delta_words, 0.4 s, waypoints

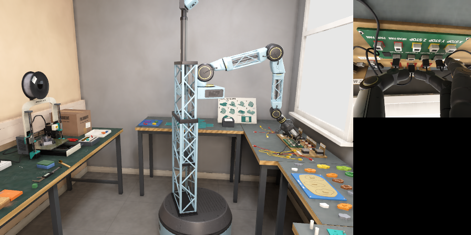R 960 566 1852, 68 73 -1, 8 -6 100, 9, tips 0 -18 159, 30 90 178, 0 14 162, -30 90 178. Base. Camera 635, 0 21 98, 100 0 0

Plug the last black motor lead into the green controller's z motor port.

R down 3 tipaway 1 close 9t500511494i500503499m500483490r500503499 B500500500
